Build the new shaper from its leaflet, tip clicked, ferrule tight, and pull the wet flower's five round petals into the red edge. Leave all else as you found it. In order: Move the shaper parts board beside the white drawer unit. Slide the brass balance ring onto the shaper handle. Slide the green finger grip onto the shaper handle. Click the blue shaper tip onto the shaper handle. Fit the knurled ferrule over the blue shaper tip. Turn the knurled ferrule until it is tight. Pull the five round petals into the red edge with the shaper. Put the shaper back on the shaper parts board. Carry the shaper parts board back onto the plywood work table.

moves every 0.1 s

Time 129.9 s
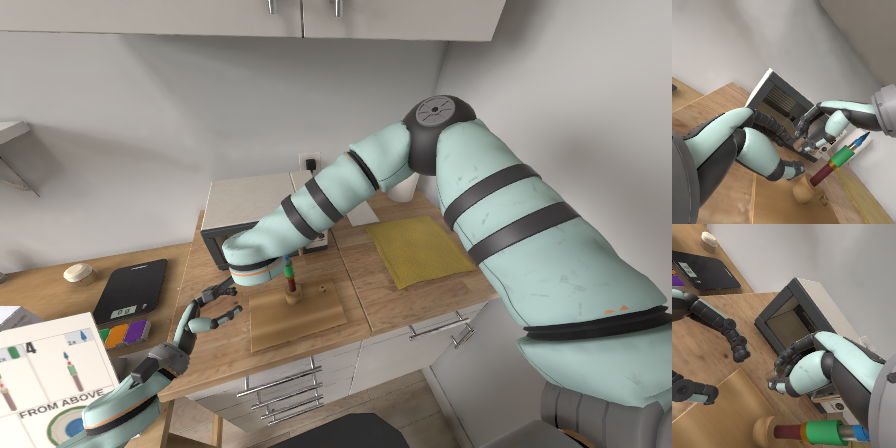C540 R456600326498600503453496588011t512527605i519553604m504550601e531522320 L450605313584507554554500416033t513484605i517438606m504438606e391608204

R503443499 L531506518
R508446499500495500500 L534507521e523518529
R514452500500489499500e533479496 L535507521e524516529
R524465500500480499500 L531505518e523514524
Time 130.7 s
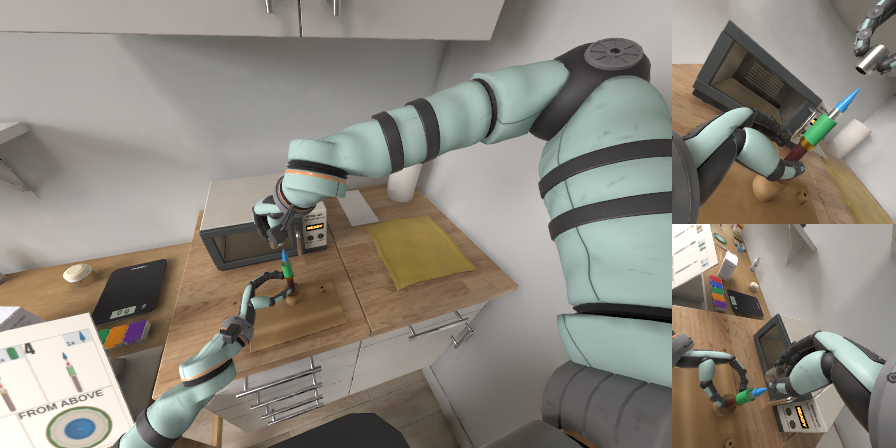C540 R472574327496600503418496557011t511528605i519553604m504550601e563509317 L472609327584507554554500416033t513484605i517438606m504438606e408620222

R508503499500493500500 L509500505e508502508
R502503499500497499500 L504499502
hold
hold
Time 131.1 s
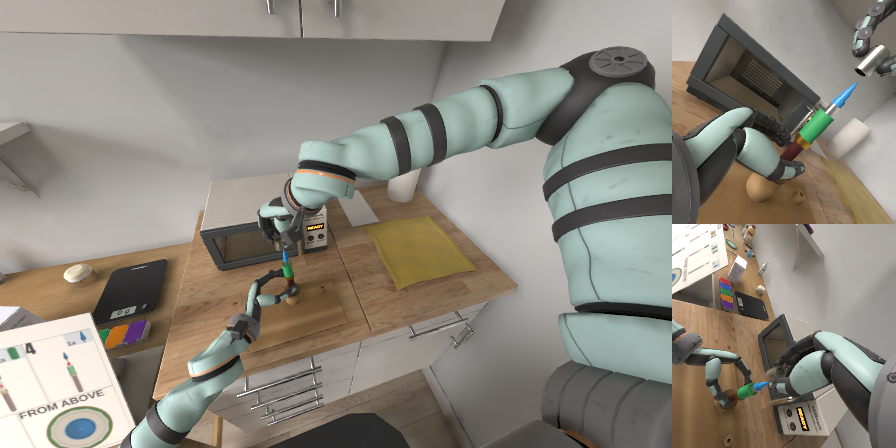C540 R474575327497600502415496553011t512527605i519553604m504550601e566511318 L474610328584507554554500416033t513484605i517438606m504438606e411620224

hold
hold
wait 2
R500499498
hold
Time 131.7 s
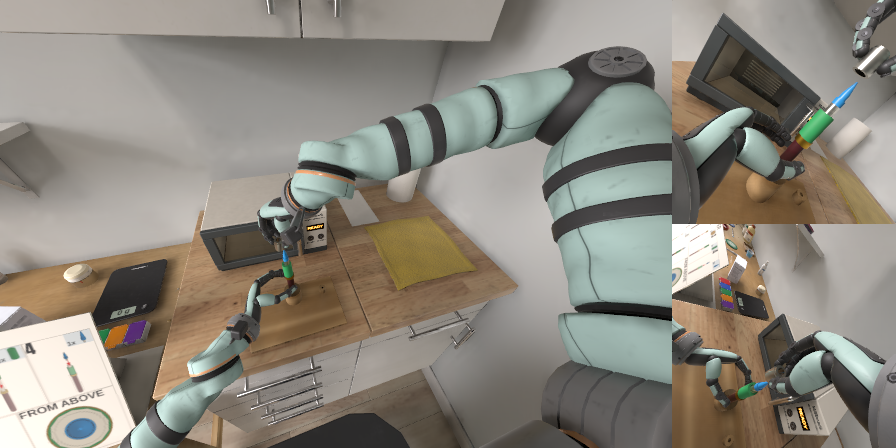C540 R474575327497600502415496553011t512527605i519553604m504550601e566511318 L474610328584507554554500416033t513484605i517438606m504438606e410620224

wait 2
L501499500
hold
L501498500
hold
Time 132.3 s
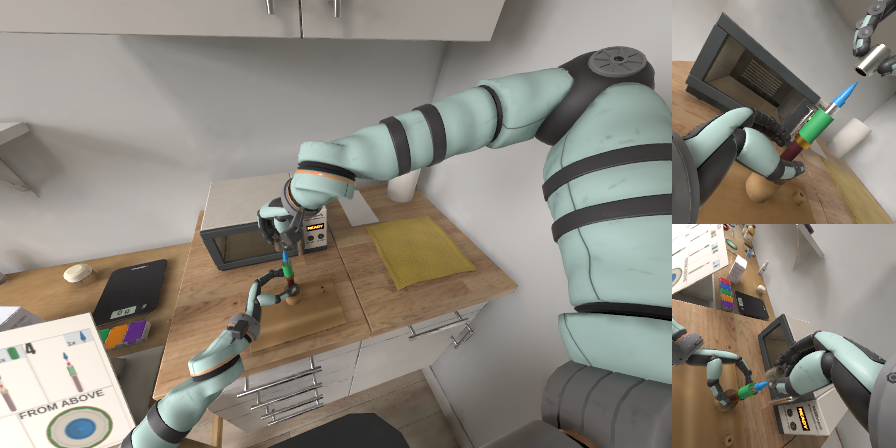C540 R474575327497600502415496553011t512527605i519553604m504550601e566511318 L474610328584507554554500416033t513484605i517438606m504438606e411620224

hold
hold
Lt501488500i501506501m499507501
Lt501486500i501511498m500511497
Lt501486499i501512497m500512496
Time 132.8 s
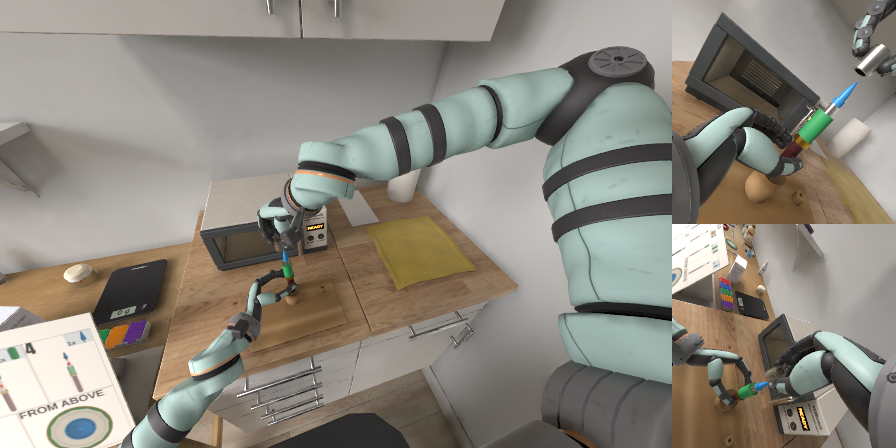C540 R474575327497600502415496553011t512527605i519553604m504550601e566511318 L474610328584507554554500416020t513476605i518444606m503443606e411620225

Lt502484497i500512496m500512495
Lt502481495i499510497m500510496
Li499510496m500510495
Lt501480494m501510494
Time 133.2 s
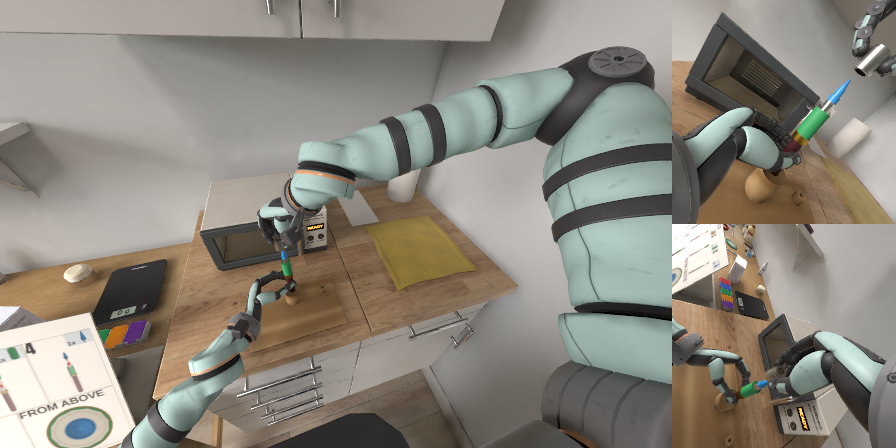C540 R474575327497600502415496553011t512527605i519553604m504550601e566511318 L474610328584507554554500416010t514472606i519449604m503450603e411620225

Lt500480493
Lt500479493m501509495
Li499508497
hold
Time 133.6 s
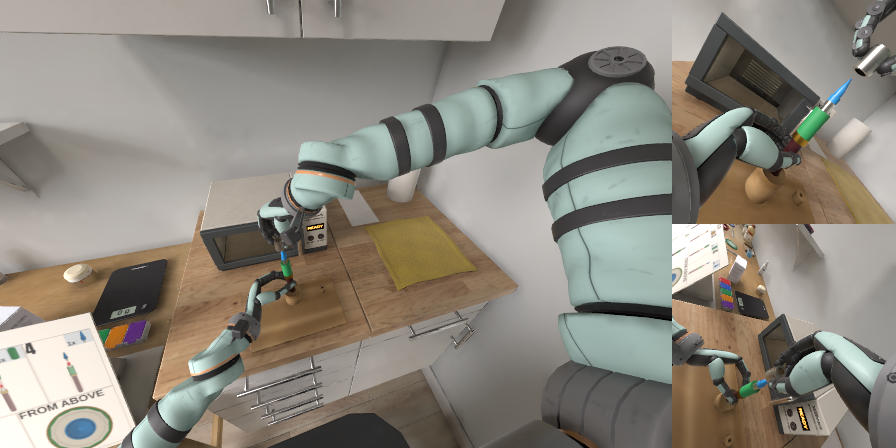C540 R474575327497600502415496553011t512527605i519553604m504550601e566511318 L474610328584507554554500416009t513473606i519450603m503451602e411620225

hold
R500501501498500499500
R500504503496500498500
R500507505495500498500
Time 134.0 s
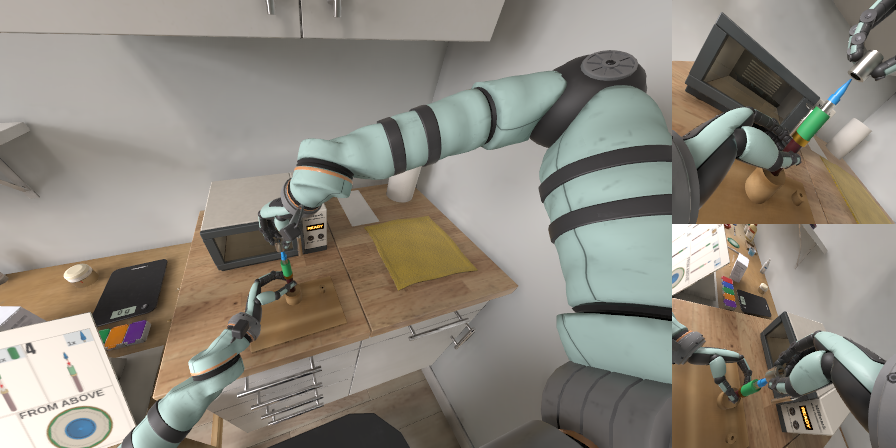C540 R474577328499600498415500553011t512527605i519553604m504550601e565512318 L474610328584507554554500416009t513473606i519450603m503451602e411620225

R500508504495500498500
R500507503497500498500
R500507501
R500505499
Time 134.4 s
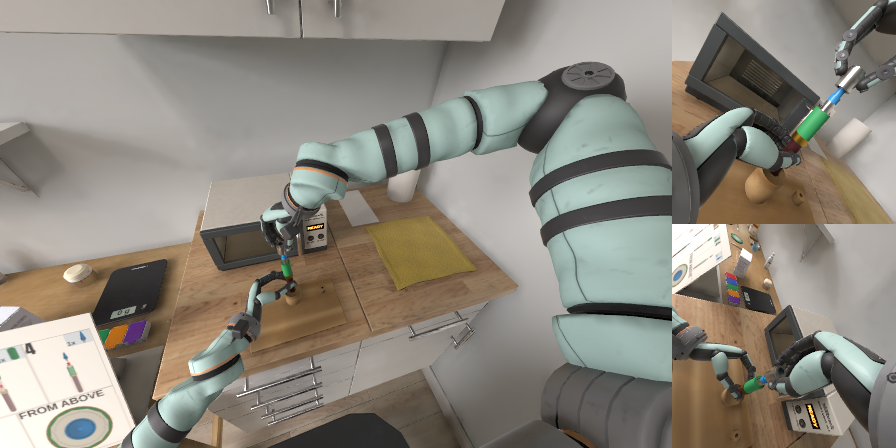C540 R474581329502600494415504553011t512527605i519553604m504550601e564514319 L474610328584507554554500416009t513473606i519450603m503451602e411620224

R501503498500501500500
R501501499
R500500499500500500500
hold
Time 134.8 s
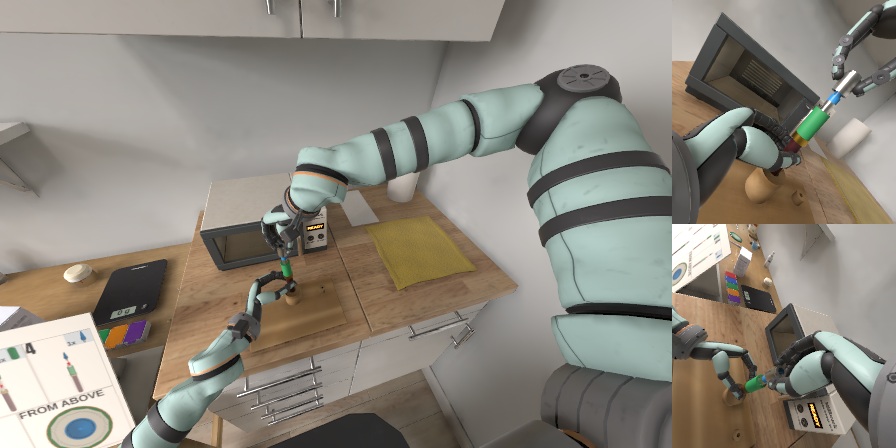C540 R474582329502600494416505553011t512527605i519553604m504550601e564515320 L474610328584507554554500416009t513473606i519450603m503451602e411620225

hold
hold
R501499499
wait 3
R500499499
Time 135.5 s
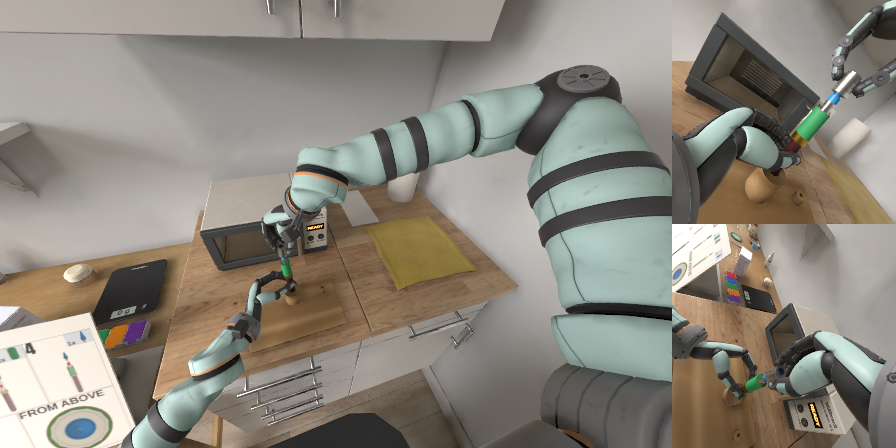C540 R474582329502600494416505553011t512527605i519553604m504550601e564515320 L474610328584507554554500416009t513473606i519450603m503451602e411620225

R500500499
hold
R501500499
R501500498
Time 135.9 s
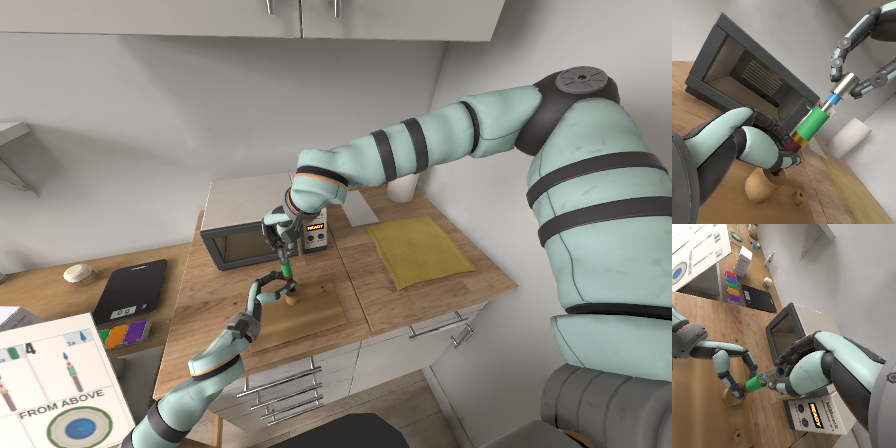C540 R474583329502600494416505553011t512527605i519553604m504550601e564515320 L474610328584507554554500416009t513473606i519450603m503451602e411620225

R500500498
R500501499
hold
R501501499
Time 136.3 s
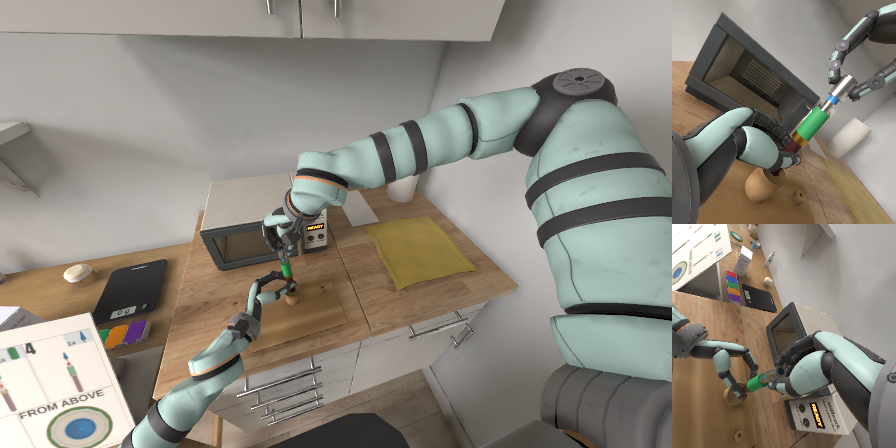C540 R474583329502600494416505553011t512527605i519553604m504550601e564515320 L474610328584507554554500416009t513473606i519450603m503451602e411620225

hold
R500500499
R500500499
hold
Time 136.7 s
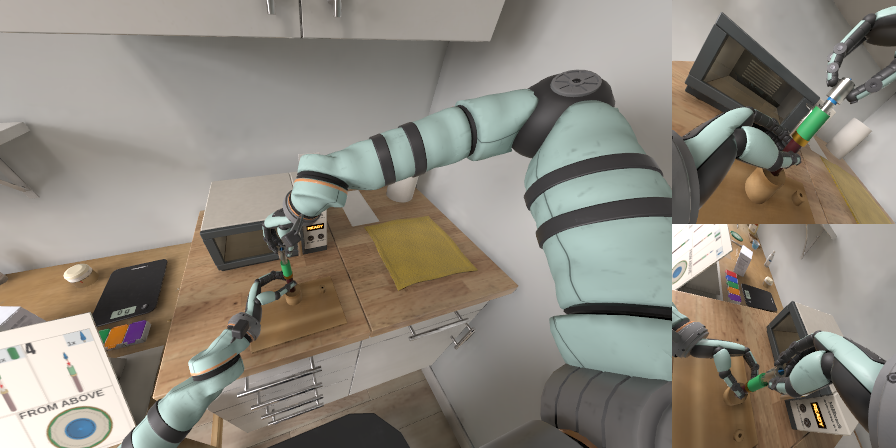C540 R474584329502600494416505553011t512527605i519553604m504550601e563516320 L474610328584507554554500416009t513473606i519450603m503451602e411620225

hold
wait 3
R500501499
R500503498
R500504498
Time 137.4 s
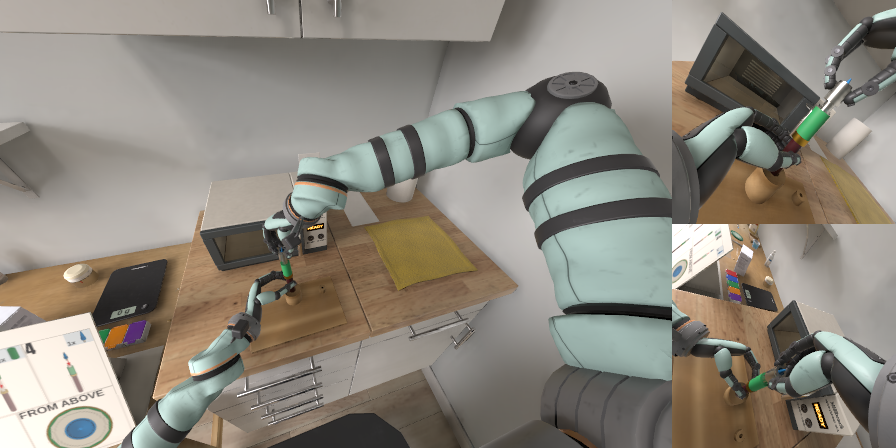C540 R474586329502600494416505553011t512527605i519553604m504550601e563516321 L474610328584507554554500416009t513473606i519450603m503451602e411620225

R501504498
R501503499
R501503499
R500502499
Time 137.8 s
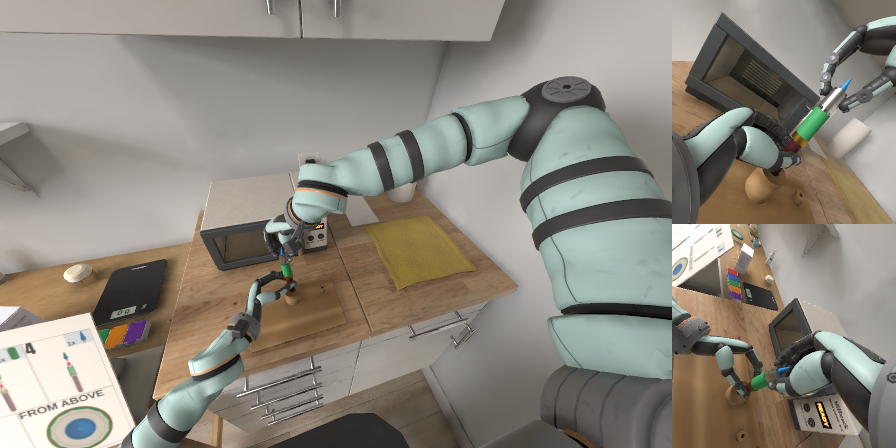C540 R474588329502600494416505553011t512528605i519553604m504550601e563517321 L474610328584507554554500416009t513473606i519450603m503451602e411620225

R500501499500501500500
R500499499500508500500
R501499498501517500500
R500499497502528499500
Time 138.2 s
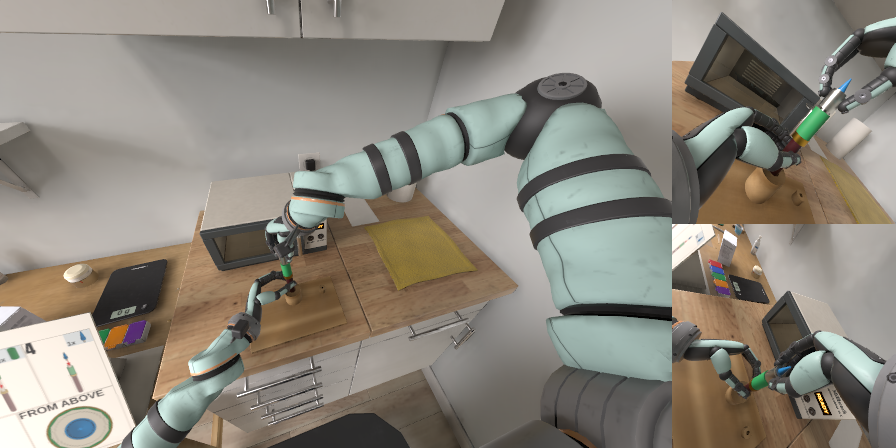C540 R474588329501600494427504568011t511527605i519553604m504550601e561517321 L474610328584507554554500416009t513473606i519450603m503451602e410620225

R499499497502539499500
R498499498503547500500
R498499498503552500500
R499499498503554499500
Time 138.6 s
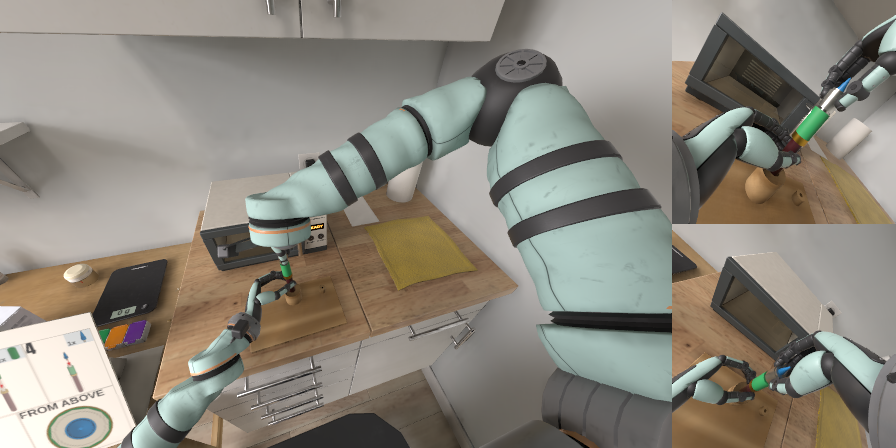C540 R473588328498600498490502599011t510527605i519552604m504550601e546512319 L474610328584507554554500416009t513472606i519450603m503451602e411620225

R498499498504554499500
R498499498504554499500
R498499499503554499500
R498499499503554499500
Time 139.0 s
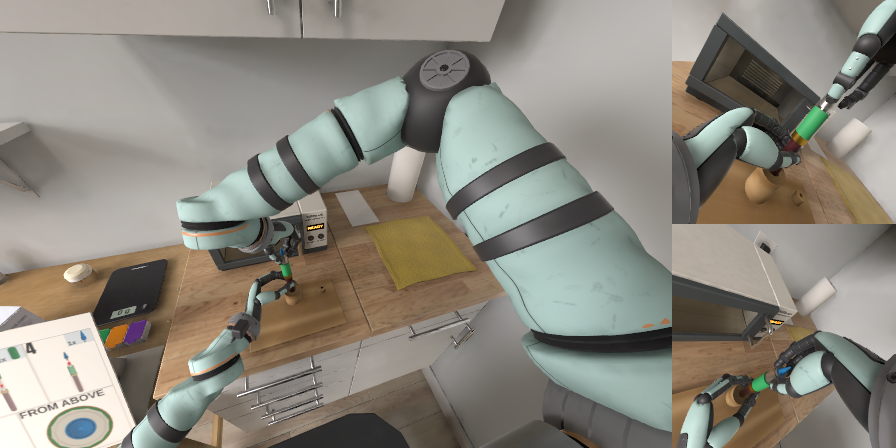C540 R473588329500600503566498575011t510527605i519552604m503550601e526512314 L474610328584507554554500416009t513472606i519450603m503450602e411620225

R498499499503554499500
R498500500503554499500
R499500500503554499500
R499500501503554500500m500496499
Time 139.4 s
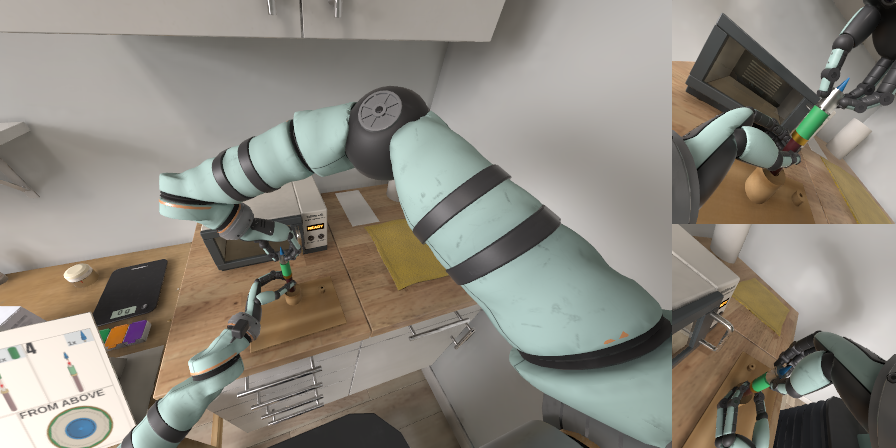C540 R473588329505600506600495502011t510528605i519553604m503551601e514518310 L474610328584507554554500416009t513472606i519450604m503450602e411620225

R499500501503553500500
R500499501503553500500e499526509
R501499501503554501500
R502500502502554501500
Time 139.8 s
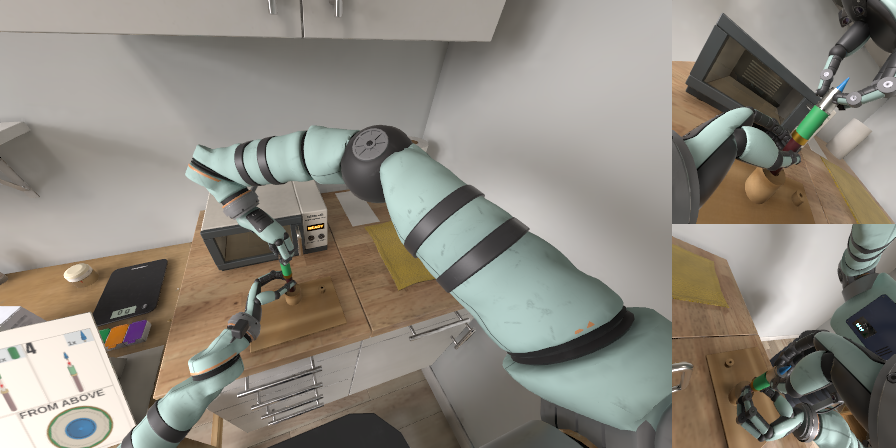C540 R472588329510599505570497429011t510529605i519554605m503551602e513529314 L474610328584507554554500416009t513472606i519449604m503450602e411620225

R502500501502554500500
R502500501502554500500
R503500501503554500500
R504499501503554501500
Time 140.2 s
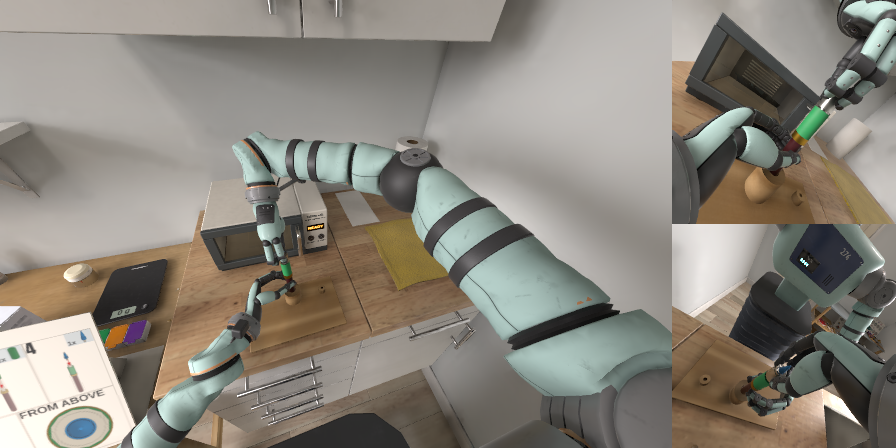C540 R473588330513599501507500400011t511529605i519554605m503551602e528539323 L474610328584507554554500416009t513472606i519449604m503450602e411620225

R504499501503555501500i499495499
R503499500502555501500 L501499499
R502499499502553501500e549531504
R502499499502546502500
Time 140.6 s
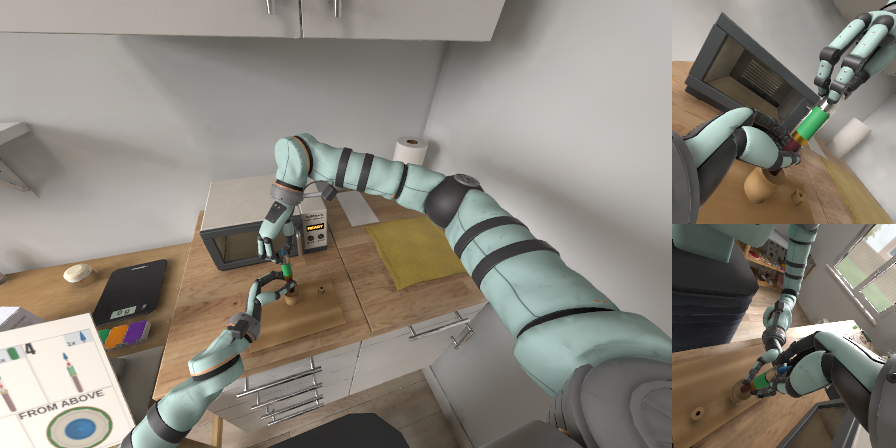C540 R473588329512599496432505427011t511529605i519554605m503550602e550552328 L474610328584507554554500416009t513472606i519450604m503450602e410620224

R502498499501536502500
R501498499500520501500
hold
hold
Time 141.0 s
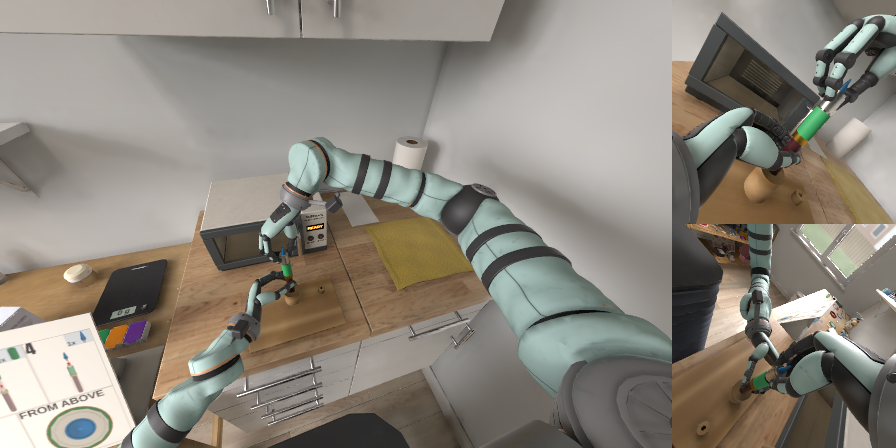C540 R474588329509599493412505453011t511529605i519554605m503550602e558556328 L474610328584507554554500416009t513472606i519450604m503450602e410620224

hold
R500499499t501506498i499496499m500497499
R500499499500498500500t500502500i500499500m500499500
R501499499501496500500t500499500i500501500m500501500
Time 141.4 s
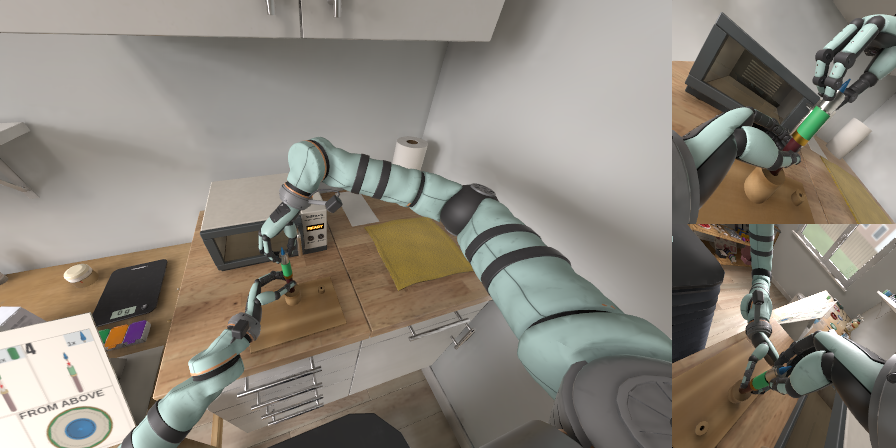C540 R474588330509599494413504451012t510528605i519554605m503550602e558556328 L474610328584507554554500416009t513472606i519449604m503450602e411620224

R500499498501492501500t500499500i500501500m500502500
R500499498500482501500t500498500i500502500m500503500
R500499498499471501500t500498500i500503500m500503500
R499498499499458501500t501495500i500505500m500505501
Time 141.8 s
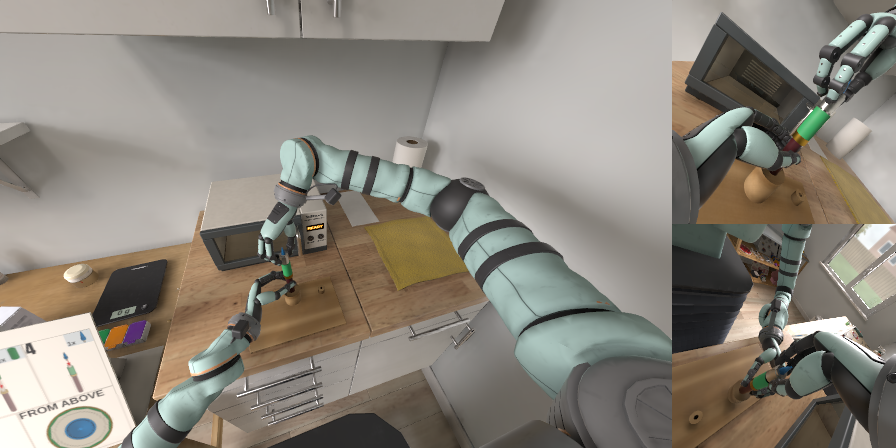C540 R474588329509600496434503425017t510525605i519557605m503554602e553553328 L474610328584507554554500416009t513472606i519450604m503450602e410620224

R499498498499449502500t501494499m501505502
R499498498498445502500t502495499i501501500m502504502
R499498498498444502500t501497500m502502502
R500497498498444502500t501499500
